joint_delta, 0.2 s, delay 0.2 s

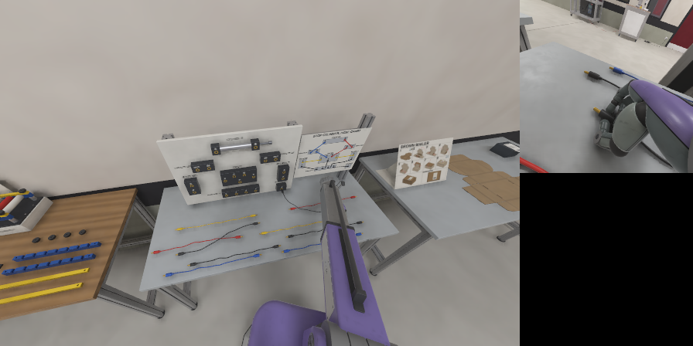R joints 4 71 306 -33 -97 163, 726 -176 -4, 15 -34 -93, -91 -41 0, 1, tips 18 32 104, 18 61 104, 6 36 86, -8 32 78, -18 32 70. Torso joints 696. Base. Camera 36 188 920, 70 15 -70, 21 -98 0

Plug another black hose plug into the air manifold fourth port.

R500499501500501500499t500504499i501494498m500499498r500499498l500500498
